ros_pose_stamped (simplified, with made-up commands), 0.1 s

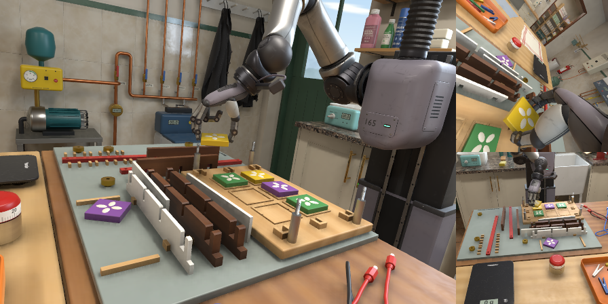R 530 -109 130, -1 -7 -100, 88 -47 2, 52, tips 14 6 104, 18 71 106, 3 71 106, -9 34 55. Base. Camera 856 425 261, -55 -80 -25, -84 54 12
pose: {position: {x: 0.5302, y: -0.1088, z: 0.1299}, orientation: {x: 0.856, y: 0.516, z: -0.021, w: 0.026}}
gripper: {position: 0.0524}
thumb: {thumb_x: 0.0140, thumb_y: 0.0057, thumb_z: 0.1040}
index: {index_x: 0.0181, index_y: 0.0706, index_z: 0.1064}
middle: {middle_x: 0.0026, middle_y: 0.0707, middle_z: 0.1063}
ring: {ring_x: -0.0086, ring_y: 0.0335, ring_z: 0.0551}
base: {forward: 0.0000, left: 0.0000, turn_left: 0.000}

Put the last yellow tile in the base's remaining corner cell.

pose: {position: {x: 0.5170, y: -0.0472, z: 0.1298}, orientation: {x: 0.808, y: 0.588, z: -0.027, w: 0.024}}
gripper: {position: 0.0377}
thumb: {thumb_x: 0.0140, thumb_y: 0.0115, thumb_z: 0.1039}
index: {index_x: 0.0181, index_y: 0.0667, index_z: 0.1064}
middle: {middle_x: 0.0025, middle_y: 0.0679, middle_z: 0.1061}
ring: {ring_x: -0.0086, ring_y: 0.0336, ring_z: 0.0550}
base: {forward: 0.0002, left: -0.0001, turn_left: 0.000}
